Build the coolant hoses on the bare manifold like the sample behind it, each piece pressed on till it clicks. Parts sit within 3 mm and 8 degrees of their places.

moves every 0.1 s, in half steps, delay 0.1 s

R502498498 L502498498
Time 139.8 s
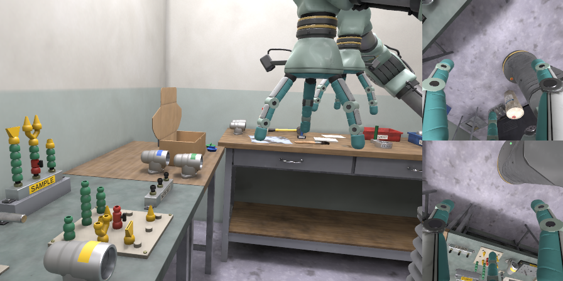C511 R590514452500600500473500404142t500418647i571541647m429541647e639485492 L542521372500600500528500596142t500582647i571459647m429459647e591484327

B502499500
B506497501
B511494502
R499500504 B517490503
B524487504
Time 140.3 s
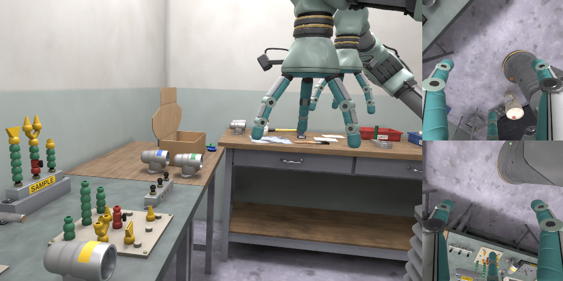C511 R587514453500600500473500404142t500418647i571541647m429541647e637485493 L540520373500600500527500596142t500582647i571459647m429459647e589484328

B530483504
B535481505
B540478506
B545476507
B548473508
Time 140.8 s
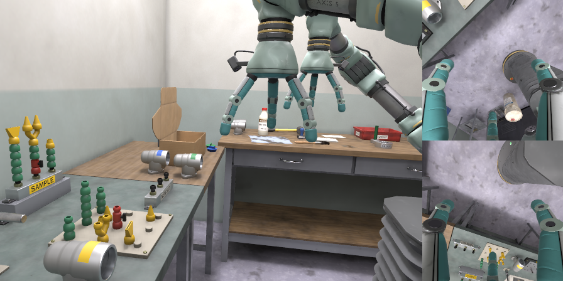C511 R572514466500600500475500403142t500418647i571541647m429541647e623485505 L526521385500600500525500597142t500582647i571459647m429459647e578484339

B552471508
L503498503 B555470509
B558469509
B560467509
B561466509
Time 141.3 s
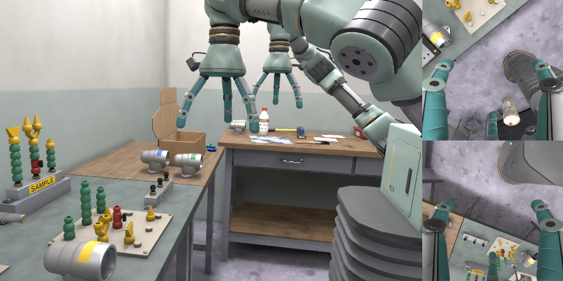C511 R548514484500600500478500403142t500418647i571541647m429541647e598485524 L504521402500600500523500597142t500582647i571459647m429459647e558484357

B562466510
B562467510
B561467510
B560467509
B558468509
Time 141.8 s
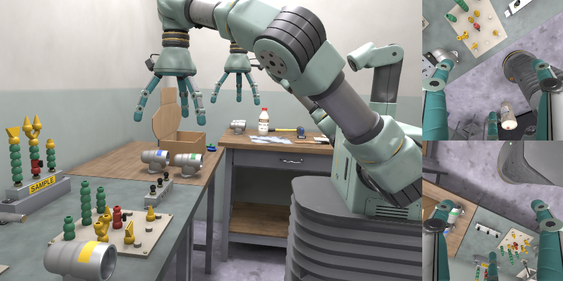C511 R520515504500600500481500402142t500418647i571541647m429541647e569485546 L478521420500600500519500598142t500582647i571459647m429459647e534484377

B556469508
B553471508
B549473508
B545476507
B540478506
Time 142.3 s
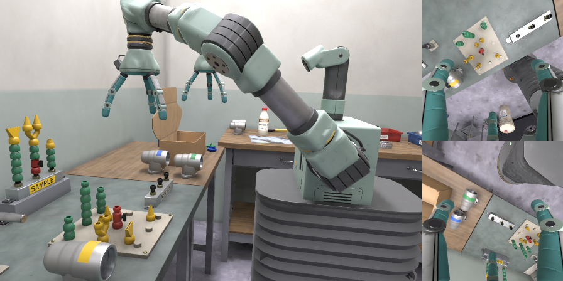C511 R494515521500600500484500401142t500418647i571541647m429541647e542485564 L456521436500600500516500599142t500582647i571459647m429459647e512484394

B536480506
B531483505
B525486504
B519489503
B513493502
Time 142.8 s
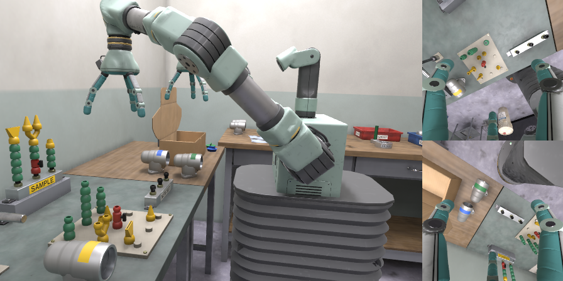C511 R479515530500600500485500401142t500418647i571541647m429541647e524485575 L442521445500600500515500599142t500582647i571459647m429459647e498484405

B507496501
hold
hold
hold
hold
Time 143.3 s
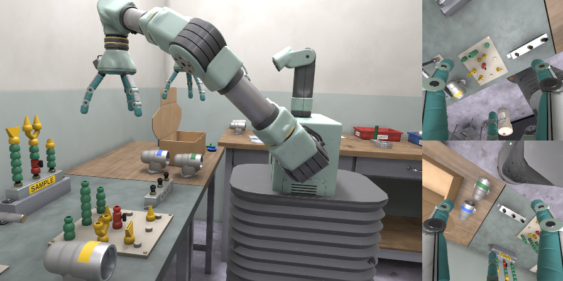C511 R477514531500600500486500401142t500418647i571541647m429541647e521485578 L440520446500600500514500599142t500582647i571459647m429459647e495484407

hold
hold
hold
hold
hold
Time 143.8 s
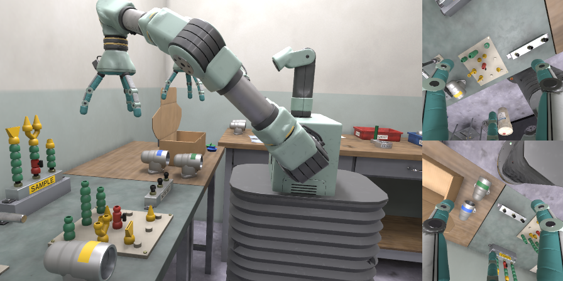C511 R477515531500600500486500401142t500418647i571541647m429541647e521485577 L440521446500600500514500599142t500582647i571459647m429459647e495484407

hold
hold
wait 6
L502502500t500499500i499501500m501501500
R507498506 L496516501t500491500i492505500m508505500
R513498515 L489536502t500488500i490506500m510506500
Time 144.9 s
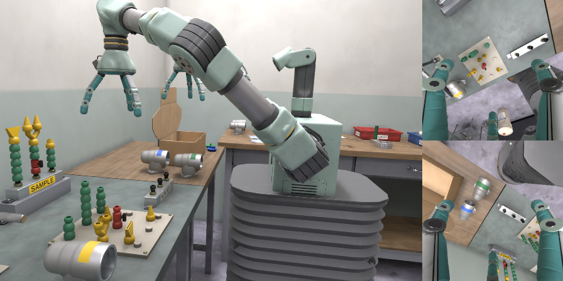C511 R477514531500600500486500401142t500418647i571541647m429541647e521485578 L440521446500600500514500599142t500582647i571459647m429459647e495484407

R521498527 L481568504t500489500i490505500m510505500
R527498535 L472596506t500492500i491505500m509505500
R530498539 L468620507t500494500i490505500m510505500
R532498542e536496532 L466630507t500495500i490506500m510506500
R534498542e538494531 L466634507t500495500i491506500m509506500
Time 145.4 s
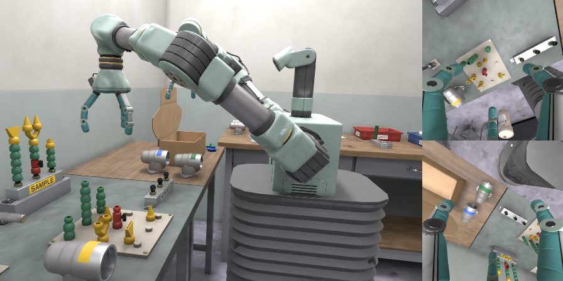C511 R480515536500600500486500401142t500418647i571541647m429541647e524486582 L435535447500600500514500599114t500566647i556468647m444468647e489492404

R534498542 L468634505t500493500i490506500m510506500
R534498542 L470630506t500492500i490506500m510506500
R532498542 L472624504t500492500i490506499m510506499
R532498542 L477604503t500492500i490506494m510506494
R532498542 L485580503t500492500i490506491m510506491
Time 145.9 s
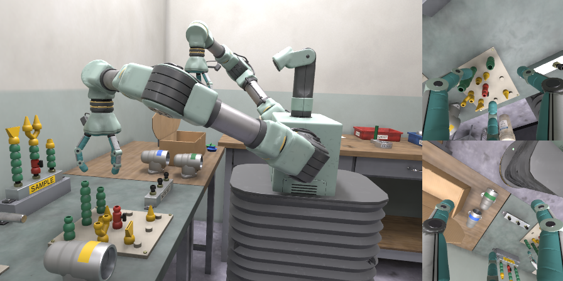C511 R487515545500600500486500401142t500418647i571541647m429541647e533485590 L428563448500600500514500599085t500556647i541476647m459476647e481508401

R534498542 L494544501t500491500i495503494m505503494
R534498542 L500520500t500489495i497501496m503501496
R534498542 L502502500t500488491i499500498m501500498
R534498542 Lt500492497i494503497m506503497
R532498542 Lt500485499i482510491m518510491
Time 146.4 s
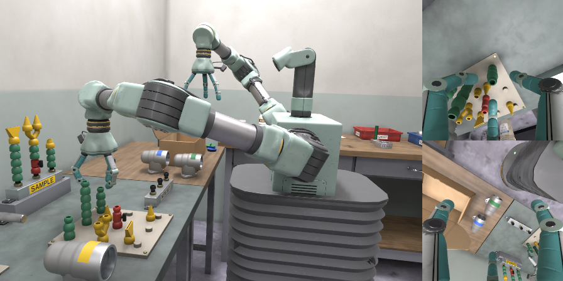C511 R493515555500600500486500401142t500418647i571541647m429541647e542487597 L426574448500600500514500599057t500538641i531482638m469482638e478514401

R530498539 Lt500499498i501500500m499500500
R528498533 Lt500496496i497502499m503502499
R523496526 Lt500506496i510494504m490494504
R515496516 Lt500503498
hold
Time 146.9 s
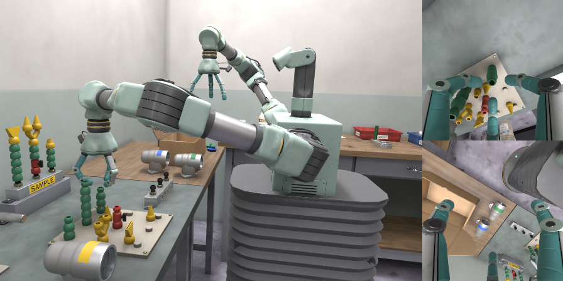C511 R498515562500600500486500401142t500418647i571541647m429541647e548488601 L426573449500600500514500599045t500533638i525485636m475485636e478514401

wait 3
R502498498 L502498498
hold
R505496497 L505496497
hold
hold
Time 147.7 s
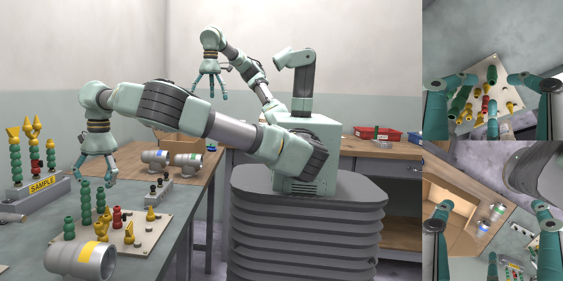C511 R499514563500600500486500401142t500418647i571541647m429541647e549488601 L426573449500600500514500599055t500536637i531482637m469482637e478514401

hold
hold
L500524498t500498498i497502495m503502495
L498550498t500494495i496503495m504502495
L499572496m504502496
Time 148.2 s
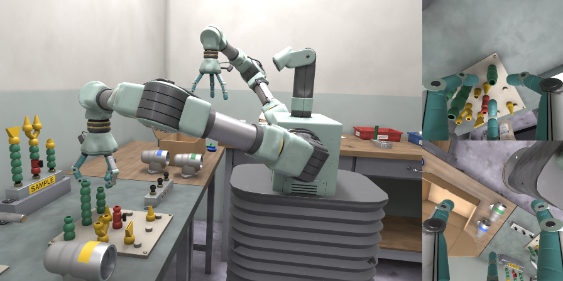C511 R499514563500600500486500401142t500418647i571541647m429541647e549488601 L426575448500600500514500599052t500534636i529483635m471483635e478514400

L501570496i496502499m504502499
L503554497t500500499i495502500m504503500
L502534498t500499500i496502500m504503500
L502516500i496503500m504503500
Lt500498500i496503500m504503500
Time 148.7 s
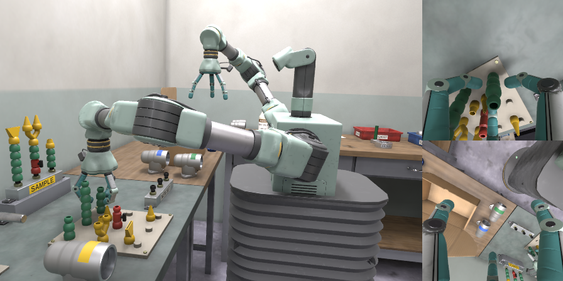C511 R499514563500600500486500401142t500418647i571541647m429541647e549488601 L426587448500600500514500599040t500530632i523486633m477487633e476522399

Lt500496500i496503500m504502500
Lt500494500i495502500m505502500
Li495502500m505502500
Lt500496500i495502500m504503500
Lt500496500i496503500m504503500
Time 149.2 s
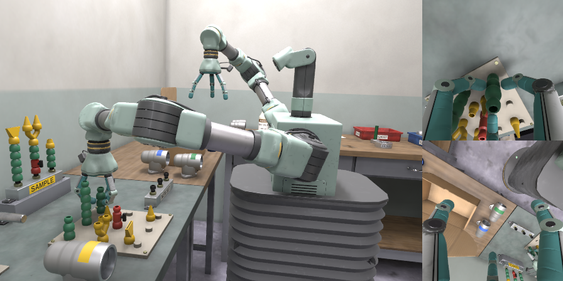C511 R499514563500600500486500401142t500418647i571541647m429541647e549488601 L426588448500600500514500599026t500524633i517490633m483490633e476522399

L502494498t500496500i496503500m504503500
L504480501t500496500i496503500m505502500
L508464508t500496497i493504495m507504495
L525450534t500485489i480512481m520511482
L547446566t500476481i471517466m528517467
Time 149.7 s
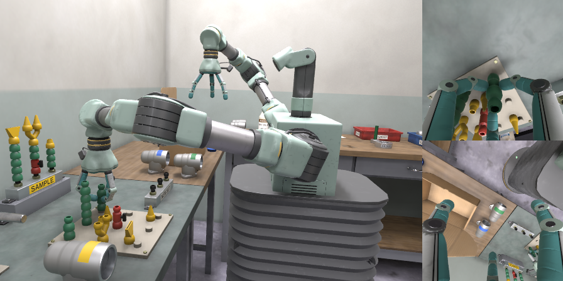C511 R499514563500600500486500401142t500418647i571541647m429541647e549488601 L426585449500600500514500599019t500521633i514492633m486492633e476521399

L564448592t500474478i468518461m531518462
L573452604t500475480i469518463m530518464
L576454609t500477483i471517468m528517469
L576458611
L576460611t500478482
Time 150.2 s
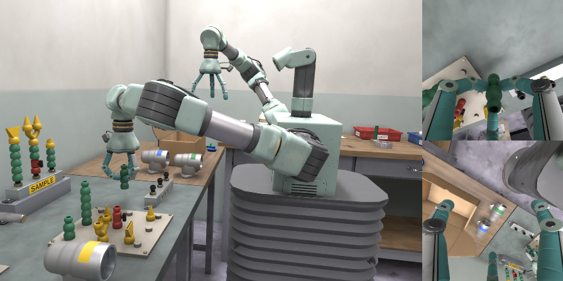C511 R499514563500600500486500401142t500418647i571541647m429541647e549488601 L439575468500600500514500599019t500520632i514491633m486492633e476514407

L576464611
L578468611
L579472614
L578480611
L573490604
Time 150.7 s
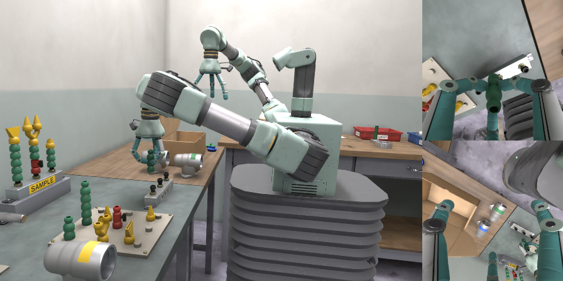C511 R499514563500600500486500401142t500418647i571541647m429541647e549488601 L454568492500600500514500599019t500520632i514491633m486492633e476509423

L558506582
L541518556
L522518529
hold
hold
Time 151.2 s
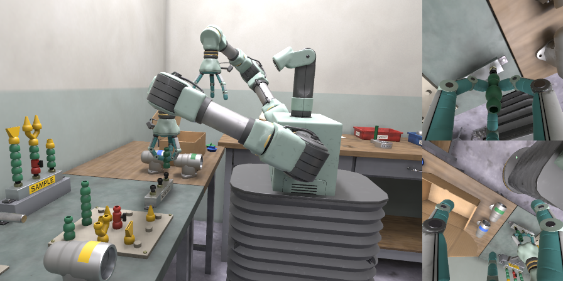C511 R499514563500600500486500401142t500418647i571541647m429541647e549488601 L463570506500600500514500599019t500520632i514491633m486492633e476509437

hold
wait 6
L501498496
hold
hold
L501508494
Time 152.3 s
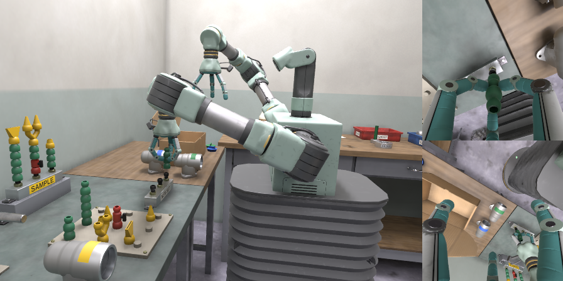C511 R499514563500600500486500401142t500418647i571541647m429541647e549488601 L463571506500600500514500599019t500520632i514491633m486492633e476509437

L500520492
L500528492
L499530494
L500528498t500478483i471517467
L502528498
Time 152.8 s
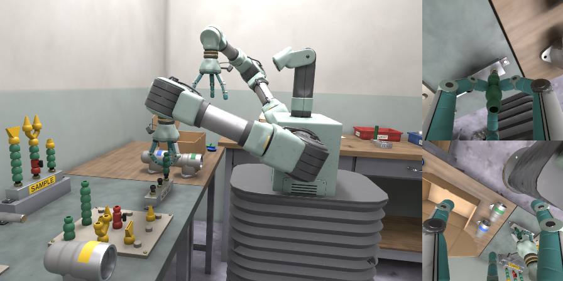C511 R499514563500600500486500401142t500418647i571541647m429541647e549488601 L463575505500600500514500599019t500520632i514491633m486492633e475512436

L502528498
L503528497
L503532497t500476480i469518462m530518464
L501536496t500474479i468519462m531518463
L501536496
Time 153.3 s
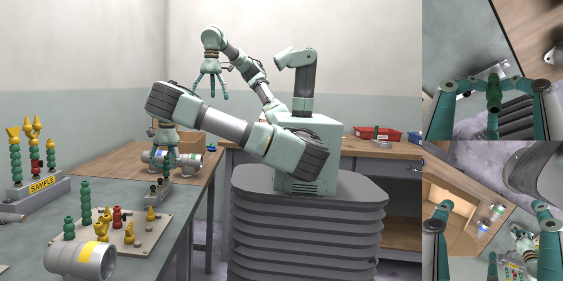C511 R500514563500600500486500401142t500418647i571541647m429541647e549488601 L463578506499600501514499599019t500520632i514491632m486492632e474514436

Lt500474479
L501526494
L501514494
L501502494
L503492495
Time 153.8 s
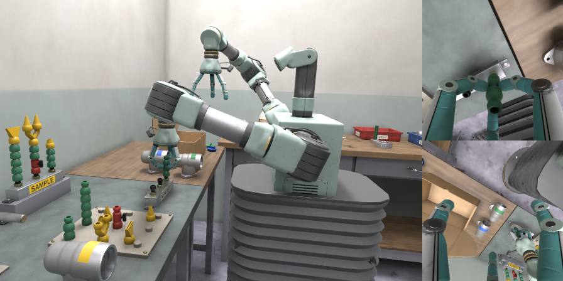C511 R499514563500600500486500401142t500418647i571541647m429541647e548488601 L463578506500600501514499599019t500520632i514491632m486492632e474514436

L503492495
L503492495
hold
hold
hold
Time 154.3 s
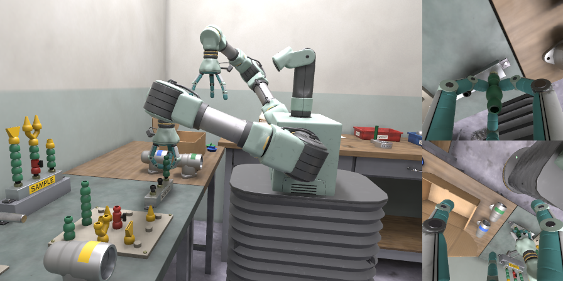C511 R499514563500600500486500401142t500418647i571541647m429541647e549488601 L463578506500600500514500599019t500520632i514492633m486492633e474514436

hold
L503494497t500485490i480512483m520511483
Lt500500499i499500500m501500500
L503478497t500502500i501499500m499499500
L501456494t500503500i502498500m497498500
L494426482t500503500i504498500m496498500
L485408466t500506499i508496500m492495500
L469410438t500512501i514492502m486492502
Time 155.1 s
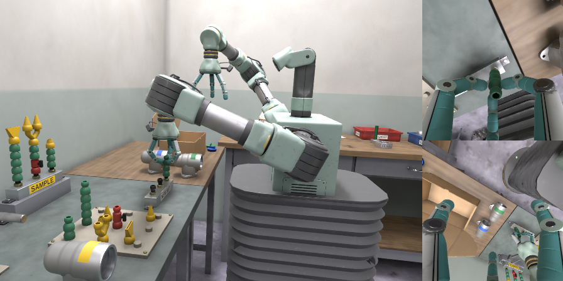C511 R499514563500600500486500401142t500418647i571541647m429541647e549488601 L462571504500600500514500599026t500525633i517490633m483491633e476510436

L456422410t500513505i513492504m486492504e515464434
L445440389t500508504e512478419
L438454380t500502502
L437468376t500498500
L435476375
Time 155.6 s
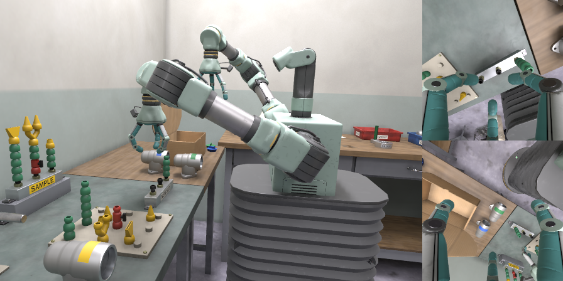C511 R499514563500600500486500401142t500418647i571541647m429541647e549488601 L452557485500600500514500599057t500537637i531482637m469482637e479503422

L435484375
L435490375
L436496373
L436502373
L436506373
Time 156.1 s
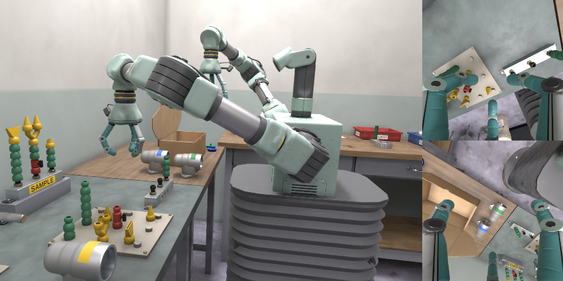C511 R499514563500600500486500401142t500418647i571541647m429541647e549488601 L439555460500600500514500599056t500536637i531482637m469482637e482502406

L435512375
L438520380
L443528387
L456534410
L469536438
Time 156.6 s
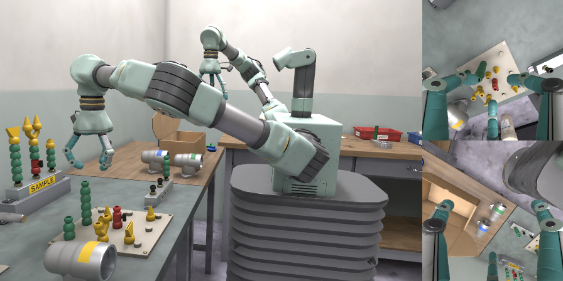C511 R499514563500600500486500401142t500418647i571541647m429541647e549488601 L426558435500600500514500599056t500536637i531482637m469482637e484506396

L485526468
hold
hold
hold
hold
hold
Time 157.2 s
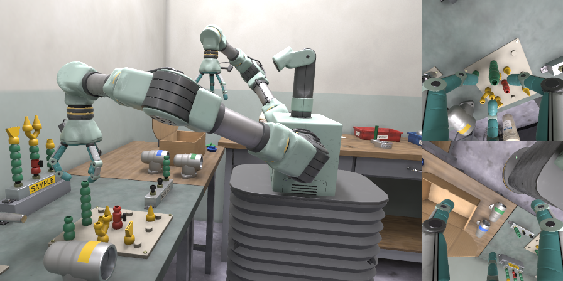C511 R499514563500600500486500401142t500418647i571541647m429541647e549488601 L422563429500600500514500599056t500536637i531482637m469482637e483509393

hold
hold
hold
L503498503
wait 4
L504524501t500495496i496503495m505503496
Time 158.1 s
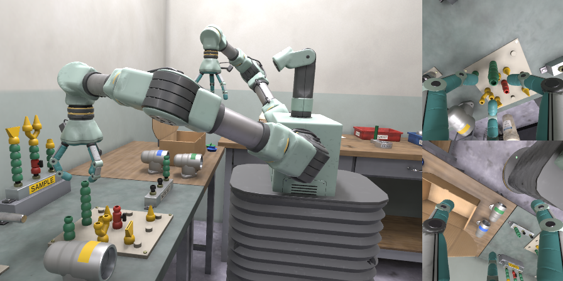C511 R499514563500600500486500401142t500418647i571541647m429541647e549488601 L422563430500600500514500599056t500536637i531482637m469482637e483509393

L506550501
L506572501i496502496
L504570501i497502499m503502499
L504554501i495503500m503502499
L504534501t500499499m505503499
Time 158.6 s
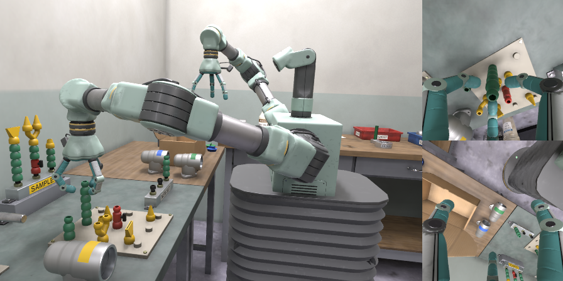C511 R499514563500600500486500401142t500418647i571541647m429541647e549488601 L423574430500600500514500599045t500531633i526485633m474485633e482514391

L502516500t500498500i495503500m505503500
Lt500497500i495503500m505502500
Li495503500m504502500
L502498498t500494500i495503500m505503500
Li495503500m504503500
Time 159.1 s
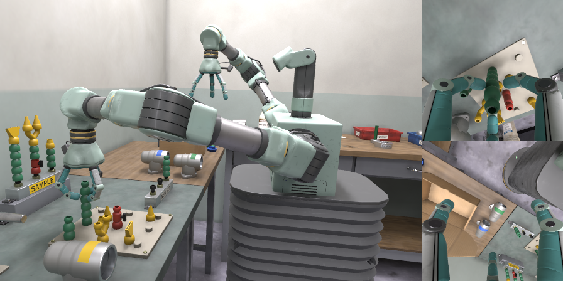C511 R499514563500600500486500401142t500418647i571541647m429541647e549488601 L423577430500600500514500599032t500528633i518489633m480489633e481517390

Lt500495500i495503500m504503500
Lt500496500i495503500m505503500
L502494500t500495500i495503500m505502500
L502478500t500498500i499500500m501500500
L505456503t500490493i486508488m514508489
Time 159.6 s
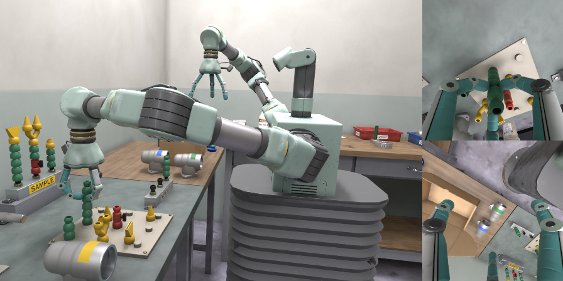C511 R499514563500600500486500401142t500418647i571541647m429541647e549488601 L423577430500600500514500599020t500521634i513493634m485491634e481517390

L519428516500506500500t500480485i475515473m525515474
L535410536500510500500t500474477i469518460m532519460
L556410562500518500500t500474478
L572424581500520500500
L584448594500524500500
